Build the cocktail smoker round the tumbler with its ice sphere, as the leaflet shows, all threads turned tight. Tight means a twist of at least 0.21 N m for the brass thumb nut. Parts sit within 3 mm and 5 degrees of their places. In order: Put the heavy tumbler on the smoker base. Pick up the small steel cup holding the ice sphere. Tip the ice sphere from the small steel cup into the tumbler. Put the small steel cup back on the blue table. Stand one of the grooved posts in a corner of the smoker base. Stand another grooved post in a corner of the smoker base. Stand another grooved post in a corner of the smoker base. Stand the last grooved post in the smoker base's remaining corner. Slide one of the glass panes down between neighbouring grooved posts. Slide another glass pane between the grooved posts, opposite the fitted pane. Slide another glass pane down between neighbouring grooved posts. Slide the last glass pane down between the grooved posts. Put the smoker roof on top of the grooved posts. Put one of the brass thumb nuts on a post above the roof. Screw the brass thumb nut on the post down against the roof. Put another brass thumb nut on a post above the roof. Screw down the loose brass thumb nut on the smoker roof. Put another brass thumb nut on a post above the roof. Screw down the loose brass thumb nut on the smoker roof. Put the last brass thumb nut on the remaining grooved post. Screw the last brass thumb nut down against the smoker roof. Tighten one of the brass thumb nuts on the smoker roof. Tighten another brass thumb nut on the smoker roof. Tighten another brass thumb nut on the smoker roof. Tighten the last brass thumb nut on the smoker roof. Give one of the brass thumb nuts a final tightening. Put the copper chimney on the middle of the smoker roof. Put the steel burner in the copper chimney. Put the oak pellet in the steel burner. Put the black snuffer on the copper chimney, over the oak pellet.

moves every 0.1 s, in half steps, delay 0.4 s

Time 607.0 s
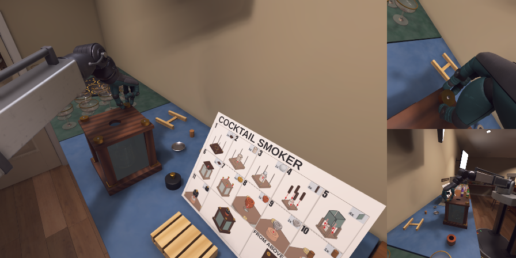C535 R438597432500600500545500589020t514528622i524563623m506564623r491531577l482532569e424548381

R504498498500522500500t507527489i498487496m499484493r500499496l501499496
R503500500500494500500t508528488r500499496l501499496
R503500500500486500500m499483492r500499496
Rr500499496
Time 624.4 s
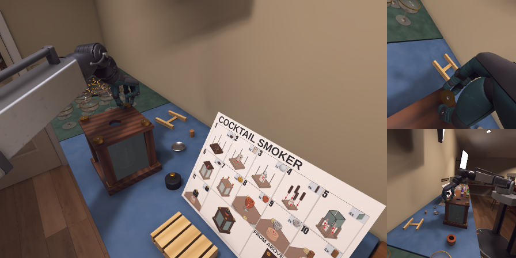C535 R438597433500600499540501592023t515526622i524563623m506564623r491531578l482532571e426548381

R503500500500520500500t504531486i497483495m499486494r500499496l502500496
R503498500500522500500r500499496l501499496
R504498501500522500500i497483495m500485494r500499496l501499496
R506500499500522500500r500499496l500499496
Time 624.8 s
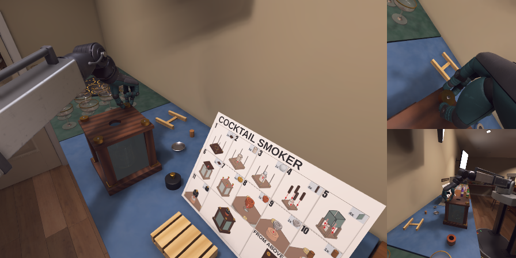C535 R438597432499600500546501589019t514529622i524562623m506563622r492530575l483531566e424548381

R506500499500524500500
R506500499500520500500t509531486m499484493r500499496l500500498
R506500499500512500500t510531486r500499496l500501498
R503500500500498500500
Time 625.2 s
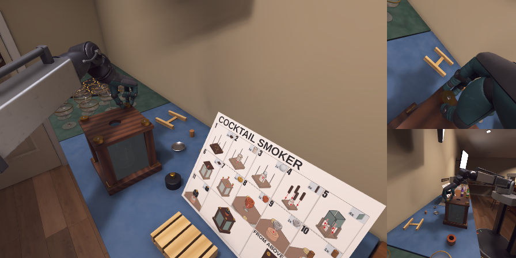C535 R438597433499600500560501580018t512529621i524562623m506564623r492529571l484530561e421548383

Rt512531486r500500497
hold
hold
Rt513531485r500501497l501500500
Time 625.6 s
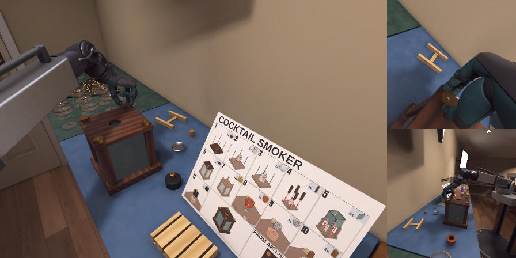C535 R437597433499600500565500576018t510529621i524561623m506564623r492528567l483531558e419548384

hold
R505500496500508500500
R506498495500514500500
R506498495500516500500
R506500495500518500500
R506500495500518500500t513531485i496483494
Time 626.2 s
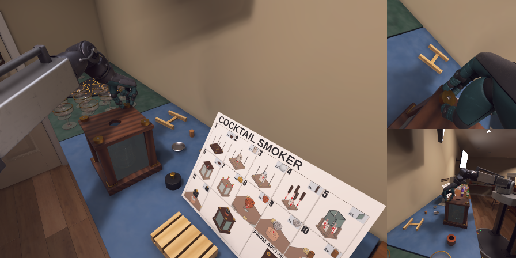C535 R438597433500600500566500575018t512530621i525561623m506564623r492529565l483531557e419548384

R503498500500498500500
hold
hold
hold
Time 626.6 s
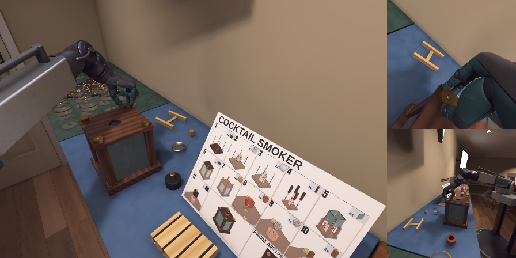C535 R438597432500600501574500567018t512530621i525562623m506564623r492529565l483531556e417548385

hold
Rt513531485i496482494
Rt511526489i496485496m499487494
Rt504510497i498494499m500495498r500500499
Rt499500500i500500499m500501500r500499500
Rt500499500i500501500r499500500
Ri500502500m500501500r500500499
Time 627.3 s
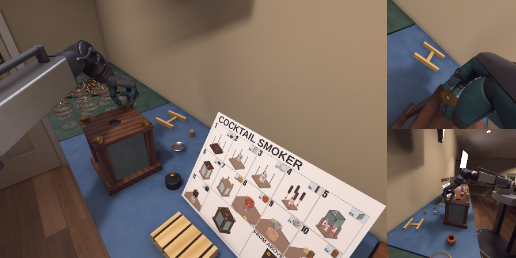C535 R438597432500600501571500570019t515529622i525562623m506564623r492529565l483531556e418548385

Rt501500500i500502500m500501500r500501499
R501500498t501498499i501505500m500503500
Rt501494499i500507499m500506500r500500503l500500502
Ri499508500m500506500r499499505l499500505
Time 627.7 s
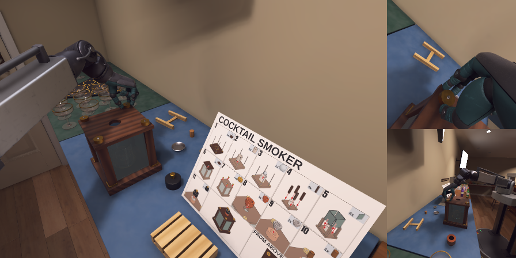C535 R438597432500600501571500570023t513527622i525564623m506566623r492528565l484531557e418548385

Rt501497501i498504500m500504500r499501509l499501510
Rm500501500l499500506
Rt501501501r500502505
Rr500502504l500500505
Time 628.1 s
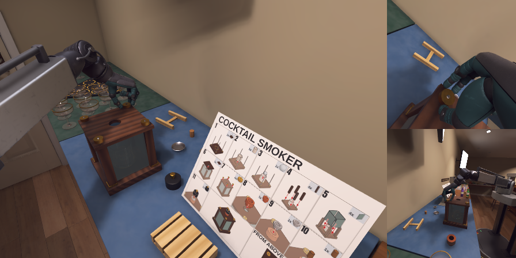C535 R438597432500600501572500570033t514523621i525571623m506571623r492528568l483531558e418548385

Rt500501500l500502506
hold
Rt500499500i500501500m500501500r500500501l500501502
Rt500496500i500504500m500505500l500500501
Rl500500501
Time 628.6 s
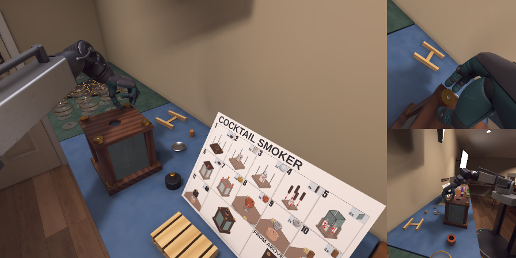C535 R438597432500600501572500570035t515522622i524572623m506572623r492531576l482531567e417548385

hold
Rm500501500
hold
hold
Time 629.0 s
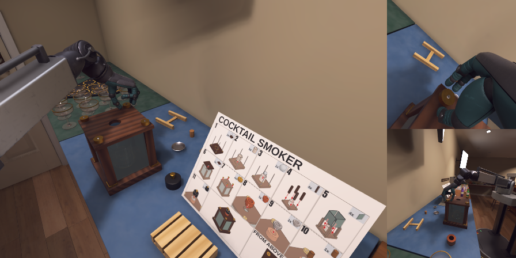C535 R438597432500600501572500570040t515520622i524575623m506576623r492531578l482532570e417548385

hold
R503478500t500497500i500503500m500502500
R499462502500498500500t500494500i500506500m500506500
R475474513500494500500t500491500i500509500m500509500
R447502527500488500500t500489500i500511500m500511500
R428524538500484500500t500490500i500509500m500509500
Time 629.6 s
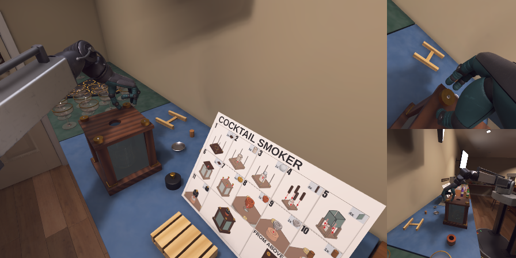C535 R438595432500600500572500570043t515518622i524577623m506577623r492531578l482532570e418546385

R423536542500482500500
R419542544500482500500
R420542542500484500500i500501500
R421544541500482503500
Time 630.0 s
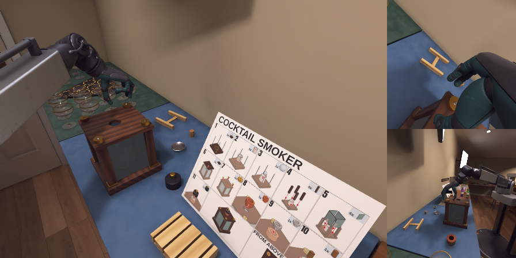C535 R428594437500600500566500575066t515507622i524589623m506588623r492531578l482532570e410546389

R423546539500482503500
R433560535500486500500
R447574530500488500500
R468580519502492501500
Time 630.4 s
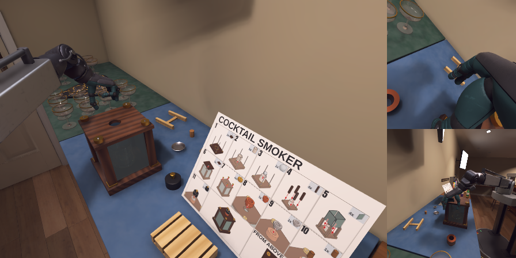C535 R409604447500600500555500583072t515504622i524591623m506591623r492531578l482532570e397554396

R486580509502496501500
R497566500
R503548500
R503526500
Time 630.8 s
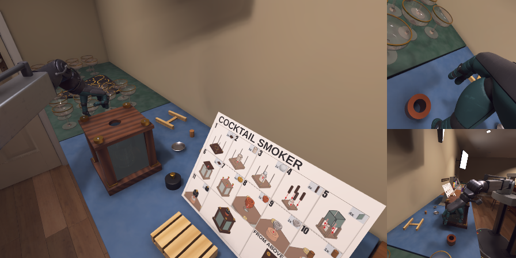C535 R397619453500600500547500588072t515504622i524591623m506591623r492531578l482532570e389567402

hold
hold
hold
hold
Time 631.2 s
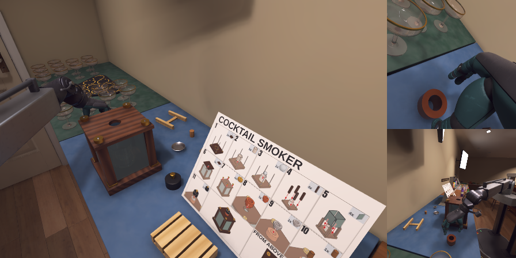C535 R397630453500600500547500588072t515504622i524591623m506591623r492531578l482532570e389577402

R503516500
R503534500
R503544502
R504546501
R503538500
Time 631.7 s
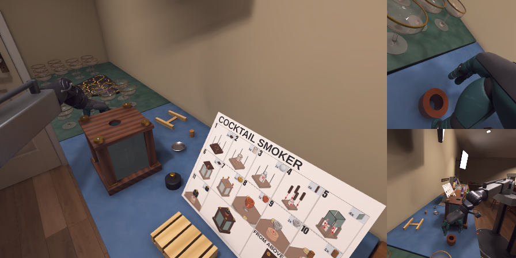C535 R397632453500600500547500588072t515504622i524591623m506591623r492531578l482532570e389578402

R501526498
R501514498
hold
hold
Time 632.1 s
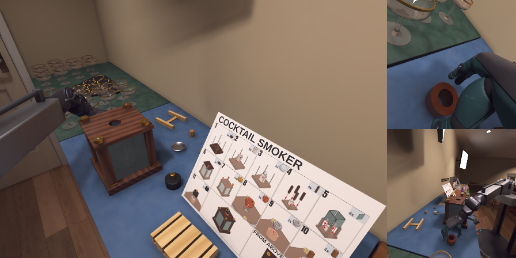C535 R397641454500600500547500588072t515504622i524591623m506591623r492531578l482532570e389586402

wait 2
Rt500503500i500498500m500499500
Rt500506500i500495501m500495500
Ri500494501
Ri500494500m500495500
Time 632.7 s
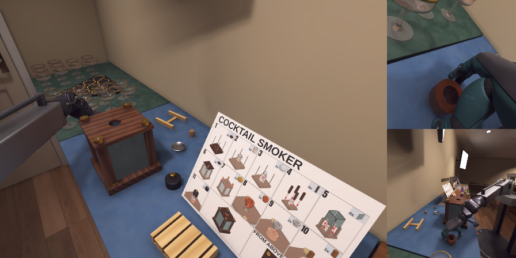C535 R397643453500600500547500588071t515504622i524590623m506591623r492531578l482532570e389588402

Ri500497500m500495500
Rt500501500m500495500
Rt500502500i500497500m500495500
Rt500503500m500495500
Rt500504500m500494500
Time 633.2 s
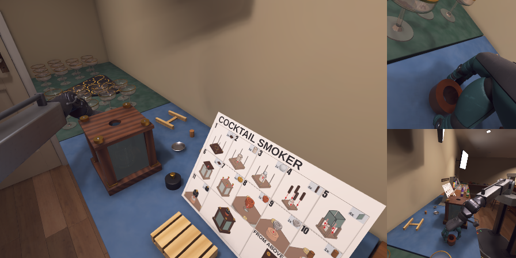C535 R397643453500600500547500588059t515510622i524583623m506585623r492531578l482532570e389588402

Rt500504500i500498500m500500499
Rt500502500i500498500m500501500
Rt500499500
Rt500500499i500503500
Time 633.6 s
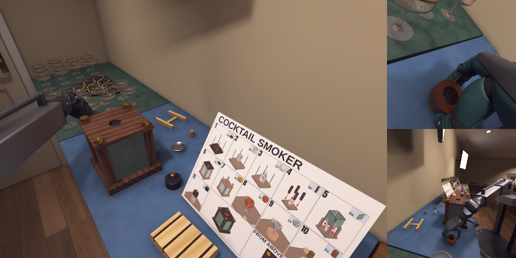C535 R397643454500600500547500588052t515513622i524581623m506579623r492531578l482532570e389588402

Rt501511498i499498500m500494499r500500498l501500499
Rt502522495i499492499m500489497r500499496l501499496
Rt502528493i499487499m500485496l502499496
R502496501i499487499r500499496l502499496
R502476501t502526493i499486499m500484496r500499496l502500496
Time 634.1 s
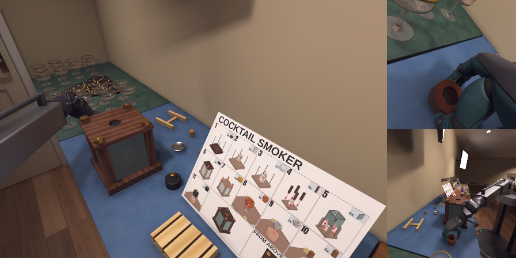C535 R397643454500600500547500588053t515513622i524581623m506580623r492531578l482532570e389588402

R503454500r500499496l501499496
R502432497r500499496l501499496
R501414498r500499496l500499496
R501402498r500499496
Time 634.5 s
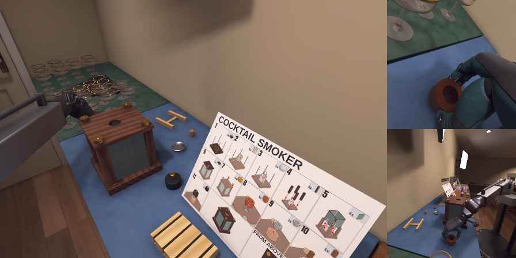C535 R397642454500600500547500588048t515517622i524580623m506579623r492530574l483531566e389586402

R504394498r500499496
R509396492r500499496l501501498
R516400482500498500500
R529408465500496500500
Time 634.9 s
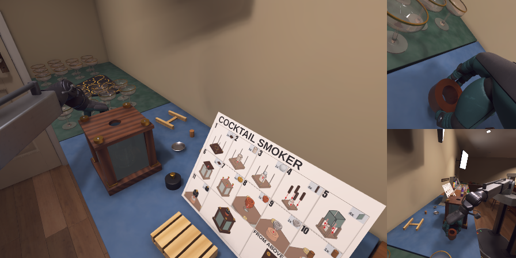C535 R397626454500600500547500588047t515517622i524580623m506579623r492529570l484530560e389571402

R541420449500494500500t501526493r500500497l500501499
R551438436500492500500
R557452428499492502500
R561456423499492502500
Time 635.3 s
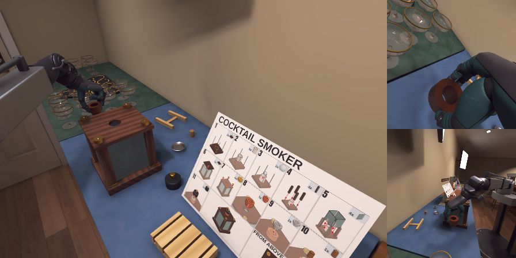C535 R399604451500600500546500589047t515517622i524580623m506579623r492528567l484531558e392552397

R564460423500492500500
R564460423500492500500
R561462423498492499500
R561460423498492499500
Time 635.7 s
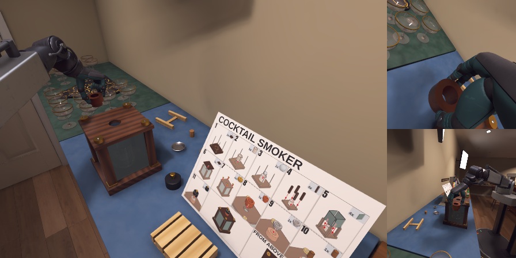C535 R410591437500600500541500591047t515517622i524579623m506579623r492528565l483531556e403542382

R561468423499492502500
R555496434499494502500
R546528447498496499500
R527546471
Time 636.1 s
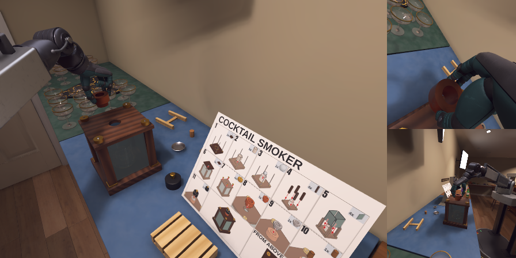C535 R423583420500600500535500594047t515517622i524579623m506579623r492528565l483531556e415536365

R511544488500498500500
R504526498t503527493r499501498
hold
hold
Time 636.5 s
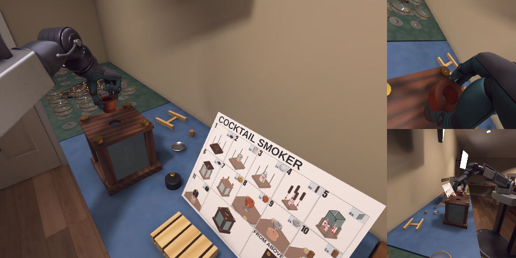C535 R434584406500600500531500595047t515517622i524579623m506579623r492528565l483531556e423539354

hold
R503502500
R503506500
R504510498
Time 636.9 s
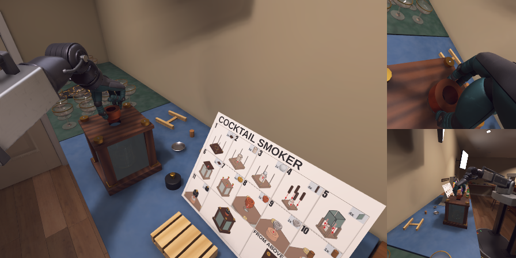C535 R434589406500600500531500595047t515517622i524579623m506579623r492528564l483531556e424542354

R504510498
R503510500
R503510500
R503510500
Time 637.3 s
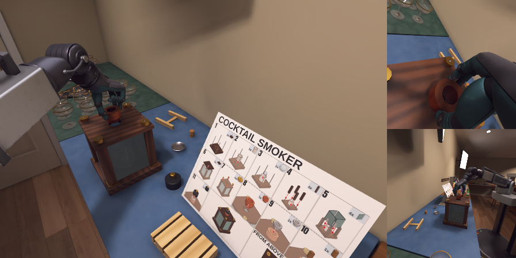C535 R434590406500600500531500595047t515517622i524579623m506579623r492529564l483531556e424543354

R503510500
R503510500
R503510500
R503510500
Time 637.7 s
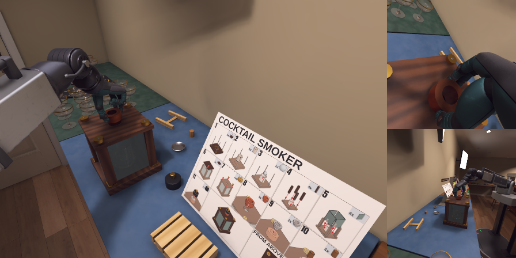C535 R434593406500600500531500595047t515517622i524579623m506579623r492529564l483531556e424545353

R503508500
hold
hold
hold
